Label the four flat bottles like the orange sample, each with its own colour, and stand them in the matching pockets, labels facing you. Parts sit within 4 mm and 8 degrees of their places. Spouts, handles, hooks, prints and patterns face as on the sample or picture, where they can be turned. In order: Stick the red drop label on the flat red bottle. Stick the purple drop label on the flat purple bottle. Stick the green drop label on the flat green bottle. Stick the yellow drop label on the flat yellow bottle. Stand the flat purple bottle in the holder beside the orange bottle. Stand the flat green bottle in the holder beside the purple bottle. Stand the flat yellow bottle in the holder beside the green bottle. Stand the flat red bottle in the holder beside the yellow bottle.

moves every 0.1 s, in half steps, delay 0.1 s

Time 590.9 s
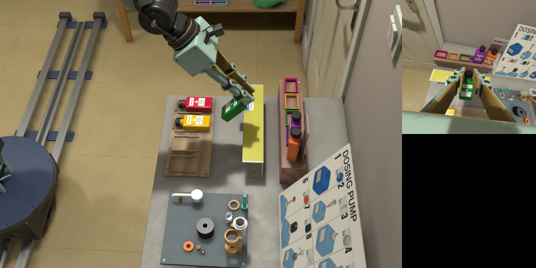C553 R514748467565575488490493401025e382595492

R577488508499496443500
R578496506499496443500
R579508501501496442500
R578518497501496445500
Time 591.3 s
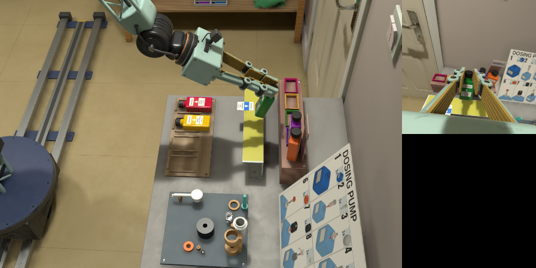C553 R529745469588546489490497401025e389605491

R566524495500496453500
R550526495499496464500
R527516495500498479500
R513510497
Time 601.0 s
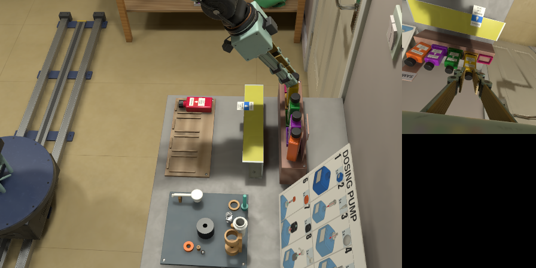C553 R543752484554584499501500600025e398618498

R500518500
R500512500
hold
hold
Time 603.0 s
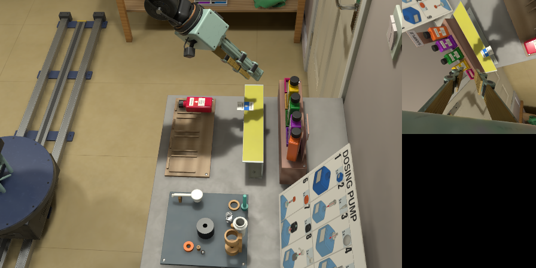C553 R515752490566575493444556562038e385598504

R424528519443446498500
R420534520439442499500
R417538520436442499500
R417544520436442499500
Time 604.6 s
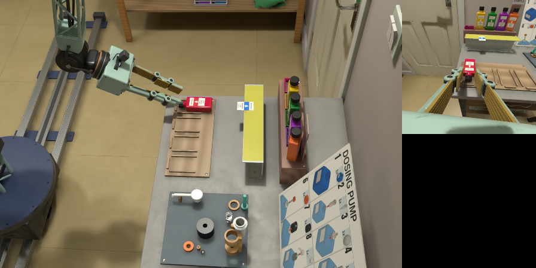C553 R456788504584554496490507401038e402625507

R502502499500500500500
hold
hold
hold
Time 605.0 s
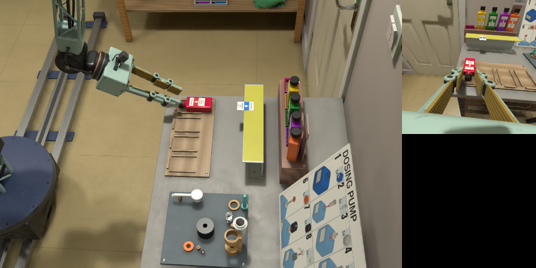C553 R456789504584554496490507401038e403626507

R503512500
R508524501
R513530500
R512524498
R509518498
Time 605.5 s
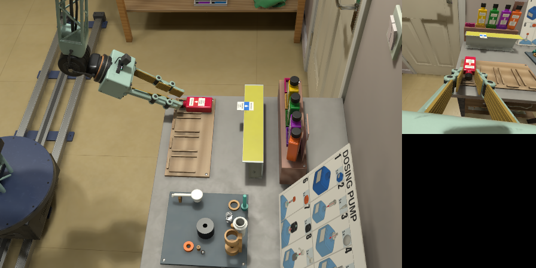C553 R457792504584554496490507401038e404630507

R507512499500500500484
R506508501
hold
hold
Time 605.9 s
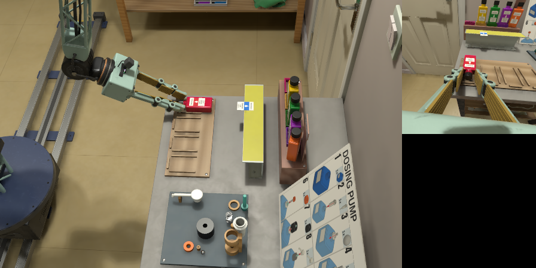C553 R459795504584554495490507401035e406633506

hold
hold
R499480498500498500495
R500456497496496498500
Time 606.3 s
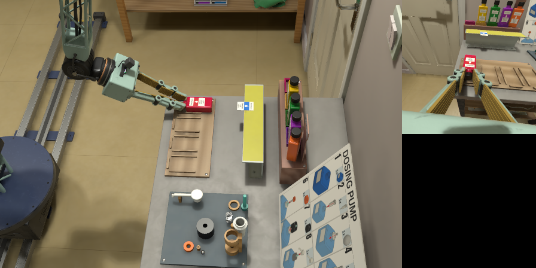C553 R459795504584554496490507401025e406633506

R506430492484490500500
R518420487470480504500
R530422477454470510500
R542428473443462513500
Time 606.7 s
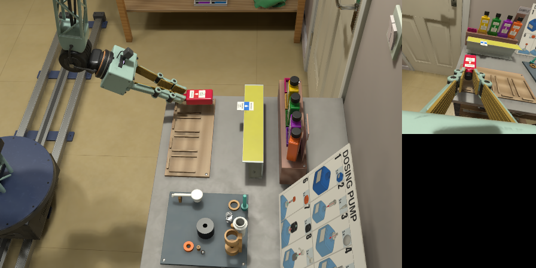C553 R461784502584554496498496400025e400620505

R551432470438456516500
R554432471435452515500
R558434473435448515500
R565442475435448515500
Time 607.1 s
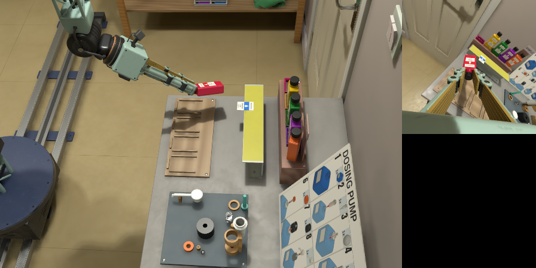C553 R470769497579561496530456415025e387601502

R570446481436446514500
R574450485438446513500
R576456491438444513500
R580458496439442512500
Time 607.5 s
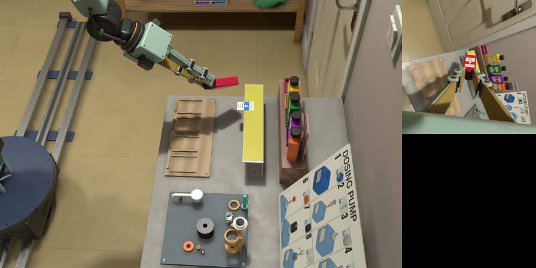C553 R484759492572569497562432461025e380591500

R581464500442442512500
R583468503442440512500
R586472509445438512500
R584476513448440512500
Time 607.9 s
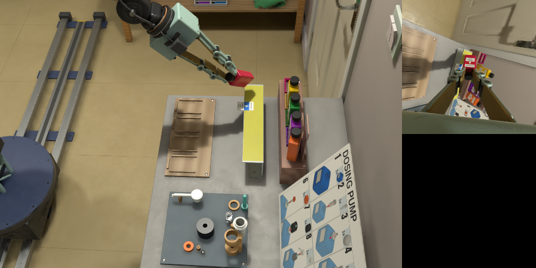C553 R501751492566575496574436520025e379590502

R575482515454446510500
R564486517461454506500
R558490514468458506500
R570494512465452508500
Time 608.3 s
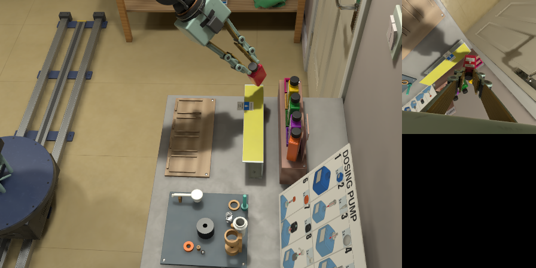C553 R516747495559580494563459566025e384595506

R583496522459444511500
R590504524458444509500
R589508519463450505500
R576510512472462500500
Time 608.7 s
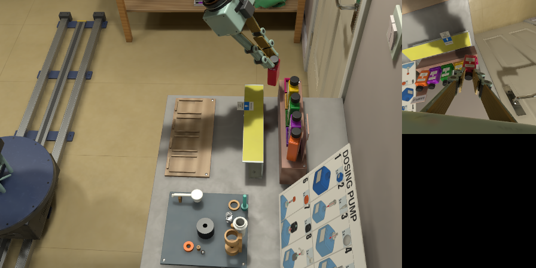C553 R532746499553585493536485592025e392606509

R559512508480474498500
R535508505489486496500
hold
hold
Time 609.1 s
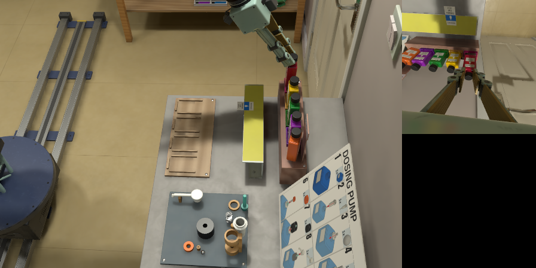C553 R545748501552585491516500599025e398617512

hold
hold
hold
R500500500
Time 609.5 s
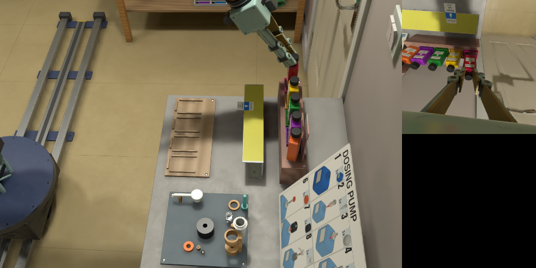C553 R545748501554584491516500599025e398617512

hold
hold
R500506500
R500514500
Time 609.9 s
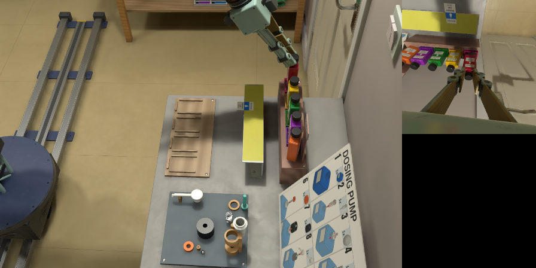C553 R545749501554584491516500599025e398617512

R500522500
R500524500
R500522500
R500522500
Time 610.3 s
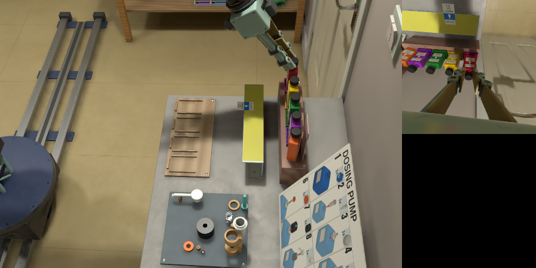C553 R545753501553584491516500599025e399619512

R499514498
hold
hold
R500502500
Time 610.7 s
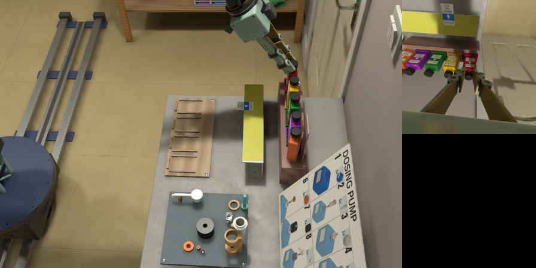C553 R545755501554584492516500599025e400620511

hold
hold
R500500500500500500513
hold
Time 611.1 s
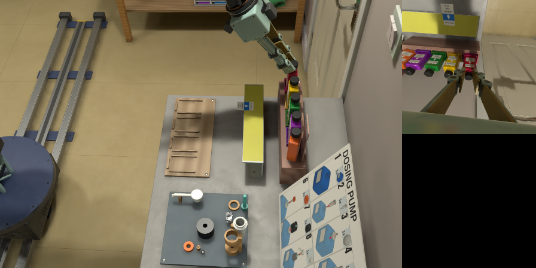C553 R545755501554584491516500599025e400621511

hold
hold
hold
R491484502
R478466502
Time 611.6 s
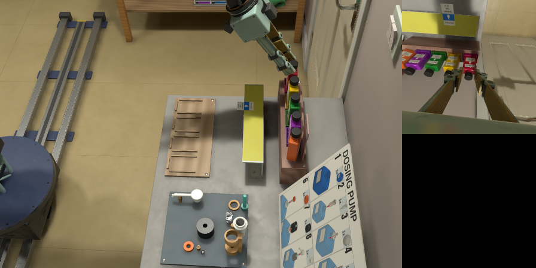C553 R545755501554584492516500599038e400621511

R463446505
R451442507500500500500
R444444508
R440448506
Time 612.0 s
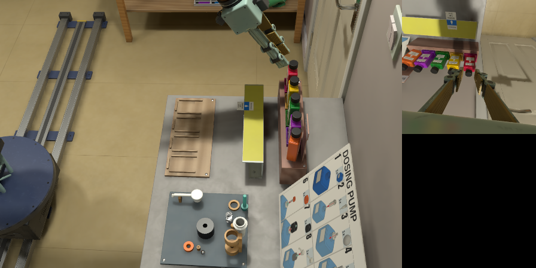C553 R538746502555583491516500599038e394610512

R450462505
R463474502
R483488501
R494498499
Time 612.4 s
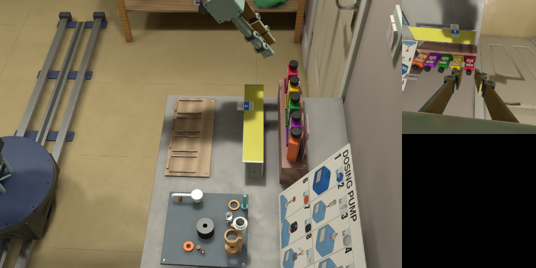C553 R528737503555583491515500599038e386598513

hold
R500502500
hold
hold
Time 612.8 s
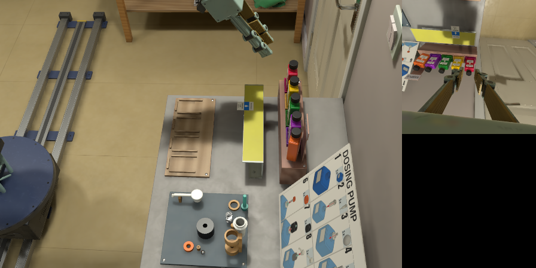C553 R527737503554584491516500599038e386597513

hold
hold
hold
hold
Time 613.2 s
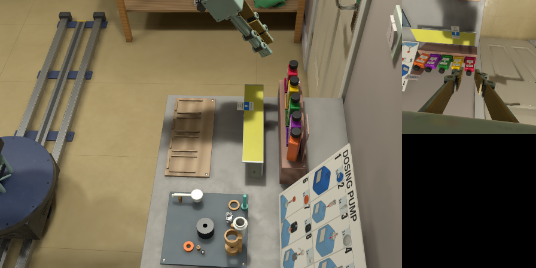C553 R527737503554584491516500599038e386597513

hold
hold
hold
hold
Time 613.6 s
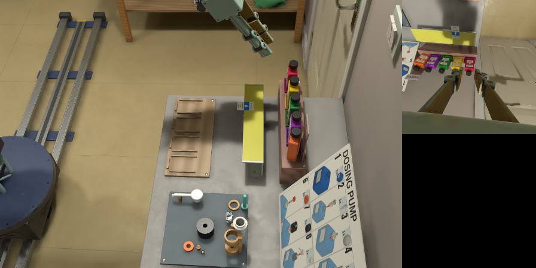C553 R527737503554584491516500599038e386597513

done
